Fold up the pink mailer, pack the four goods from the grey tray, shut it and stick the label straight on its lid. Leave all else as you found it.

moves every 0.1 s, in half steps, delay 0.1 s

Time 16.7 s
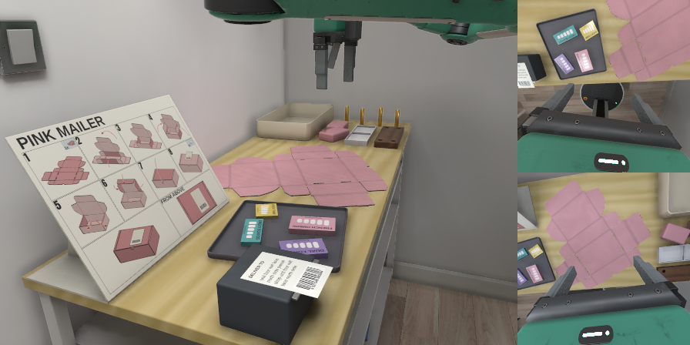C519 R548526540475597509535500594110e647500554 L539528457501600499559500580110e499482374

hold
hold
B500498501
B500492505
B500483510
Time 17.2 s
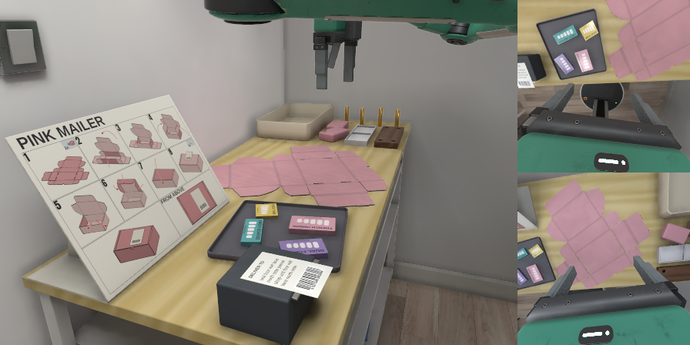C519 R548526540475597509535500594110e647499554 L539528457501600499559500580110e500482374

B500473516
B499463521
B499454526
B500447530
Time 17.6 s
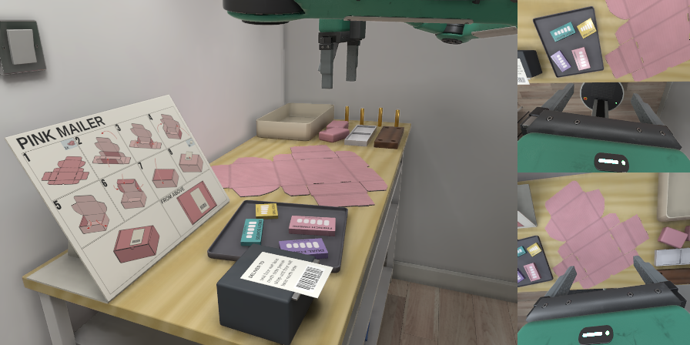C519 R547526543475597508531500595110e647499562 L542528460501600500556500583110e507482376

B501441534
B501437536
B500433539
B500431540
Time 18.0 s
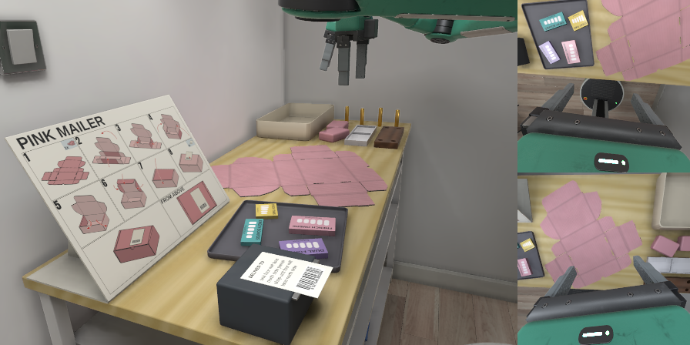C519 R548526553474597505521500598110e645499581 L551528470501600499547500588110e524482382

B501430541
B501430540
B500432539
B500436536
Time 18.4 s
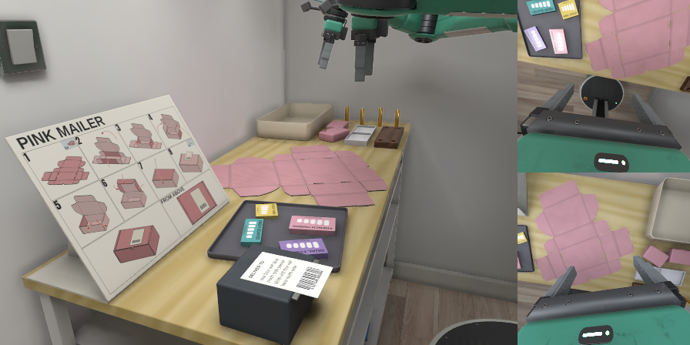C519 R547526565474596502509500600110e639499604 L560527482501600500537500593110e543482392

B501441534
B500447531
B500455526
B500463521
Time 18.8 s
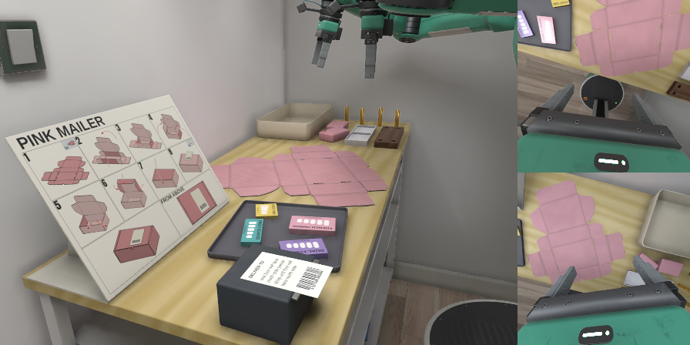C519 R545526575474596499499500600110e633499623 L566527494501600499527500596110e559482402

B500472516
B499482511
B500492505
hold
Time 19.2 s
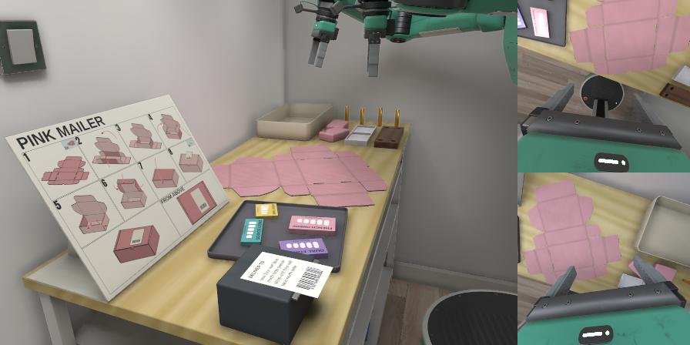C519 R543526580474596498494500600110e629499632 L569528500501600499522500598110e566482407

hold
R501498498
hold
hold
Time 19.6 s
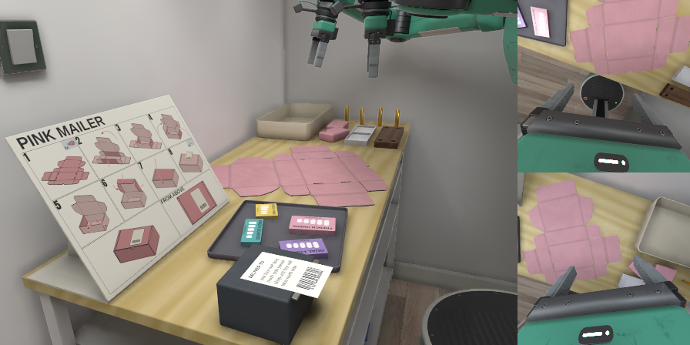C519 R543526579474597498494500600110e629499632 L569528500501600500522500598110e567482407

hold
hold
hold
R494520498500500500460 L489516491501498503460
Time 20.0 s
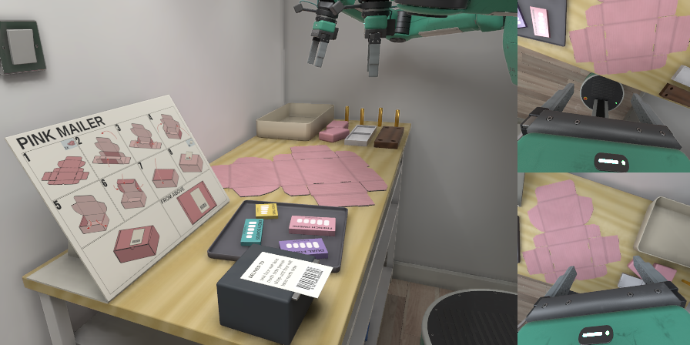C519 R543526579474596498494500600110e629499632 L569528500501600500522500598110e567482408

R486544498500500500460 L474538484500494504460
R476570496500500500460 L458560475501492507460
R469584495500500500460 L446570470502490510460
R469594495500500500460 L443578466502490512460
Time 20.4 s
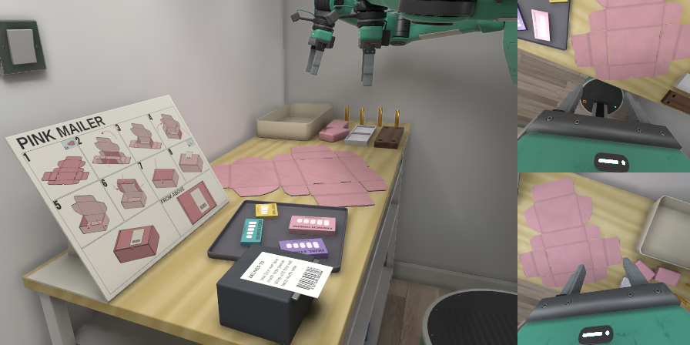C519 R540535579474597498494500600064e628503631 L564535497498600500518501598070e567486404

R469594495502500501460 L442578468502490512460
R469594495501500503476e484536476 L442578468502488512470e510532478
R468594497499500502500e484532476 L442578468502488512500
R466594498 L442578468502490512500
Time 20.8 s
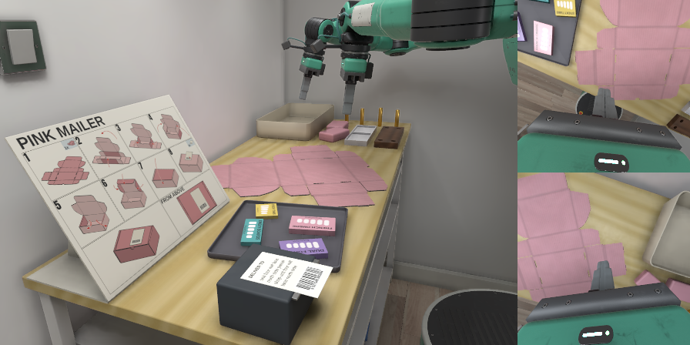C519 R533555578474597499494500600000e625512627 L551552490490600500510501599000e569494398

R464594502 L442578468502490512500
R461588505 L443580471502488512500
R461582509 L444580473502488512500
R469562511 L446580479502490512500e503536508
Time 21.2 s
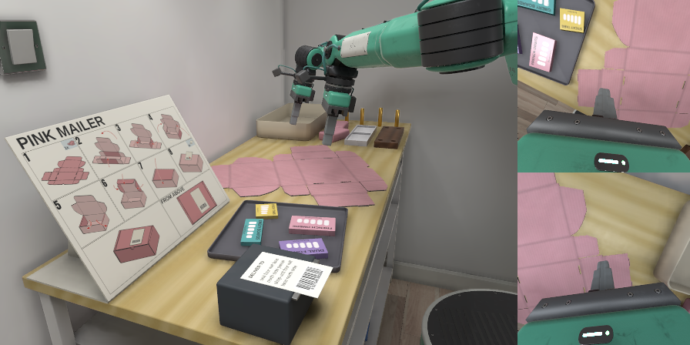C519 R524576579474597498494500600000e622520620 L538570484482598500502501600000e571502394

R479540508 L450578485502490512500e501532513
R489518504 L462562492500492509500
L477542497502494505500
L489518500
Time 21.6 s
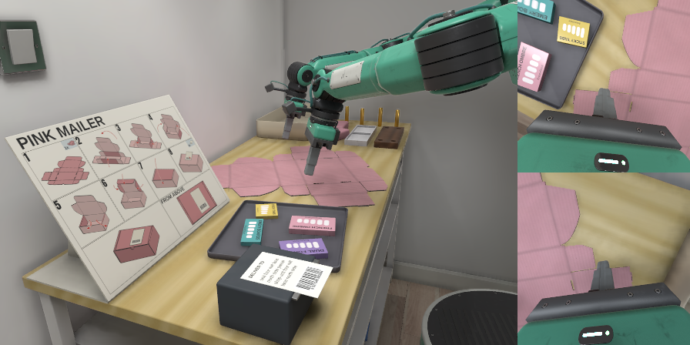C519 R519586581474597498494500600000e619524615 L528587480476597498495501600000e572509396

hold
L502498501499500502500
hold
hold
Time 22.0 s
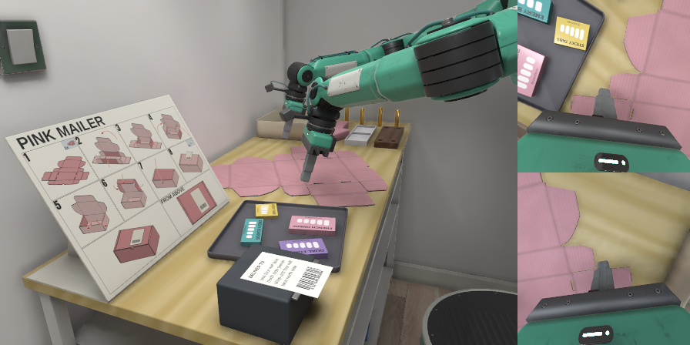C519 R519586581474597498494500600000e619524615 L526589480474597499494500600000e572510396

R503498499
hold
L503496499
L504494500
hold
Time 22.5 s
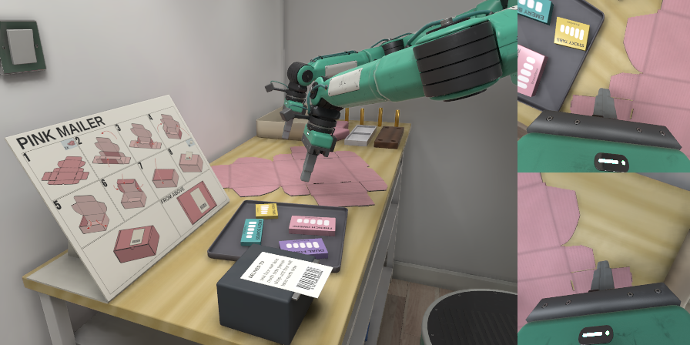C519 R519586581474597498494500600000e619524615 L526589480474597498494500600000e572510396

hold
hold
R501524503 L499528497
R503550503 L498554495500502500500
R504554502 L500556496
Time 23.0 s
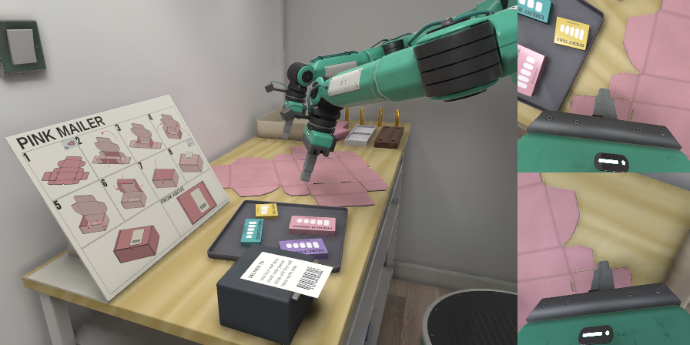C519 R519588581474596498494500600000e619525615 L526591480474597498494500600000e572511397

R503540499500502500500 L501540498e499514513
R503524499 L502528501e499512513
R503516499 L502518501e500512511
R503508499
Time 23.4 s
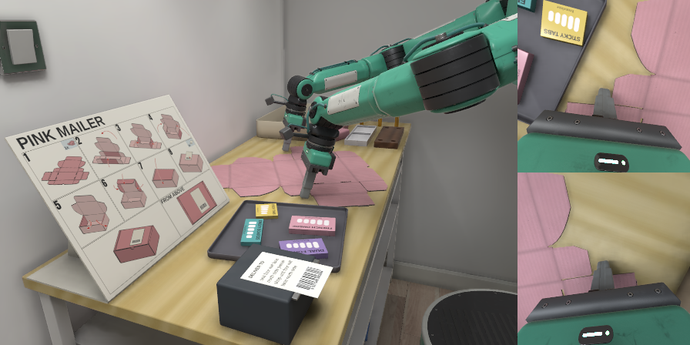C519 R519597581474597498495500600000e619529613 L526600479474597498494500600000e573515398

hold
hold
R500502496 L503508514
R500504489 L501506527
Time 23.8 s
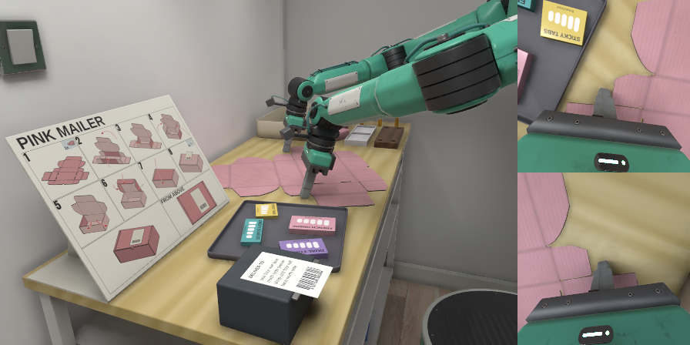C519 R519598581474597498495500600000e619529612 L526600479474596498494500600000e573516398

R502504486 L502504531
R502502486 L500502526
R502496486 L501496518
R502488486 L502488512
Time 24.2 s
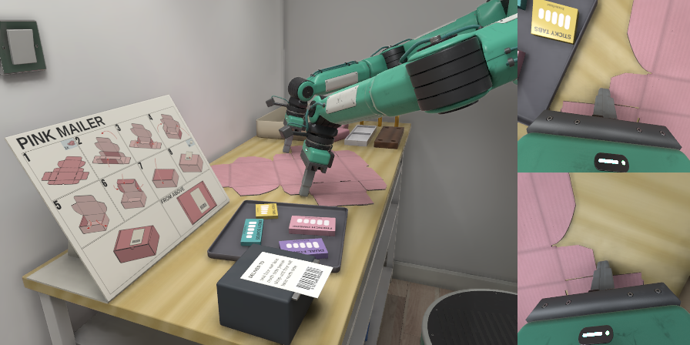C519 R519598580474597499495500600000e619529612 L526600483474597498494501600000e572516402

R502474490 L501474507
R504462486e492482503 L503462512
R504460480 L504460517
R502466479 L503466519
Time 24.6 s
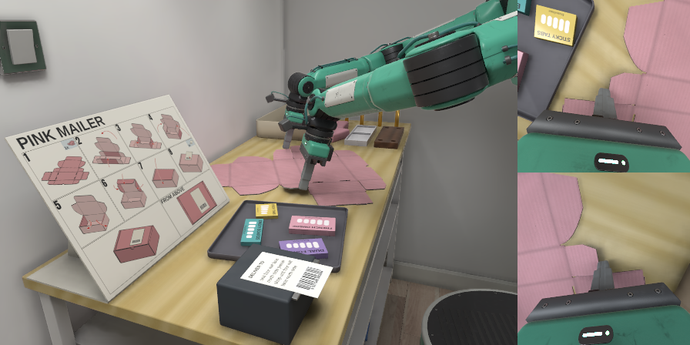C519 R519593578474597499495499600000e619527613 L525596485474597498494501600000e571515402

R501496492 L502494505
R500524509 L502524490e503508497
R501540518 L502538479e506512492
R502536516 L503534482
